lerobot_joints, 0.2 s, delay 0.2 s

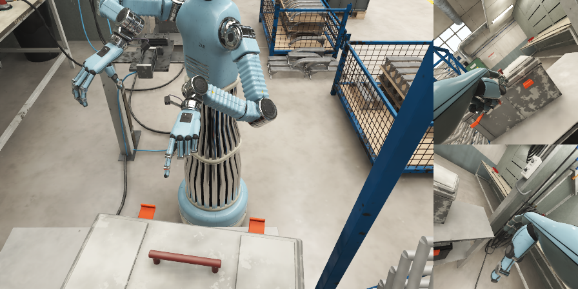R joints 104 31 -71 86 -121 85 -102, 592 87 411, 0 0 -100, 100 0 0, 108, tips 16 23 126, 25 155 127, 7 155 127, -11 156 122, -28 156 103. L joints 22 49 -2 119 5 -91 51, 546 406 291, 22 16 -96, -78 -57 -27, 0, tips 35 -118 86, 32 -167 127, 6 -63 69, -9 -58 64, -21 -58 56. Torso joints 549. Camera 967 988 1012, -52 -52 -68, -70 71 0
{"right_j1.pos": 103.8, "right_j2.pos": 30.5, "right_j3.pos": -71.5, "right_j4.pos": 85.9, "right_j5.pos": -121.2, "right_j6.pos": 84.6, "right_j7.pos": -101.8, "right_grip.pos": 100, "right_thumb_x.pos": 16.1, "right_thumb_y.pos": 22.8, "right_thumb_z.pos": 126.3, "right_index_x.pos": 24.9, "right_index_y.pos": 155.3, "right_index_z.pos": 127.3, "right_middle_x.pos": 6.5, "right_middle_y.pos": 155.1, "right_middle_z.pos": 127.3, "right_ring_x.pos": -11.4, "right_ring_y.pos": 155.8, "right_ring_z.pos": 122.5, "right_little_x.pos": -28.0, "right_little_y.pos": 155.9, "right_little_z.pos": 103.0, "left_j1.pos": 22.0, "left_j2.pos": 49.2, "left_j3.pos": -2.3, "left_j4.pos": 118.7, "left_j5.pos": 5.1, "left_j6.pos": -90.7, "left_j7.pos": 51.4, "left_grip.pos": 0, "left_thumb_x.pos": 34.7, "left_thumb_y.pos": -118.4, "left_thumb_z.pos": 85.9, "left_index_x.pos": 31.7, "left_index_y.pos": -166.9, "left_index_z.pos": 127.1, "left_middle_x.pos": 6.0, "left_middle_y.pos": -62.6, "left_middle_z.pos": 68.9, "left_ring_x.pos": -9.1, "left_ring_y.pos": -57.5, "left_ring_z.pos": 63.7, "left_little_x.pos": -21.1, "left_little_y.pos": -57.9, "left_little_z.pos": 56.2, "t1.pos": 548.9}

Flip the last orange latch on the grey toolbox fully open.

{"right_j1.pos": 103.7, "right_j2.pos": 30.6, "right_j3.pos": -71.5, "right_j4.pos": 86.0, "right_j5.pos": -121.3, "right_j6.pos": 84.6, "right_j7.pos": -101.8, "right_grip.pos": 100, "right_thumb_x.pos": 16.1, "right_thumb_y.pos": 22.8, "right_thumb_z.pos": 126.3, "right_index_x.pos": 24.9, "right_index_y.pos": 155.3, "right_index_z.pos": 127.3, "right_middle_x.pos": 6.6, "right_middle_y.pos": 155.1, "right_middle_z.pos": 127.3, "right_ring_x.pos": -11.4, "right_ring_y.pos": 155.8, "right_ring_z.pos": 122.5, "right_little_x.pos": -28.0, "right_little_y.pos": 155.9, "right_little_z.pos": 103.0, "left_j1.pos": 18.7, "left_j2.pos": 50.6, "left_j3.pos": 1.1, "left_j4.pos": 123.6, "left_j5.pos": 7.2, "left_j6.pos": -93.1, "left_j7.pos": 50.9, "left_grip.pos": 0, "left_thumb_x.pos": 34.6, "left_thumb_y.pos": -118.4, "left_thumb_z.pos": 85.9, "left_index_x.pos": 31.6, "left_index_y.pos": -166.9, "left_index_z.pos": 127.1, "left_middle_x.pos": 6.0, "left_middle_y.pos": -62.4, "left_middle_z.pos": 69.0, "left_ring_x.pos": -9.3, "left_ring_y.pos": -57.5, "left_ring_z.pos": 63.8, "left_little_x.pos": -20.5, "left_little_y.pos": -57.8, "left_little_z.pos": 56.3, "t1.pos": 548.9}
